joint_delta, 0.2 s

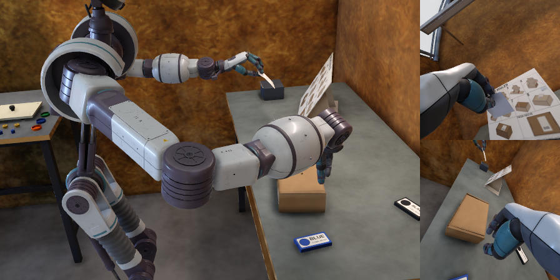R joints 82 56 -76 91 103 -58 -43, 715 -257 184, -1 0 -100, 36 93 0, 26, tips 21 35 153, 30 81 154, 6 81 154. L joints -12 60 16 110 127 10 -64, 647 559 251, 82 -4 -57, -57 -2 -82, 0, tips 22 -48 153, 34 -65 154, 9 -68 154. Torso joints 541. Base. Camera 344 -1396 946, 2 88 -47, 100 -6 -7

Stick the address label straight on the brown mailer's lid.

R500500500501500500500501t500500500i500500500m500500500 L515546423554544598475500t501497499i500502500m500501500 B500500500
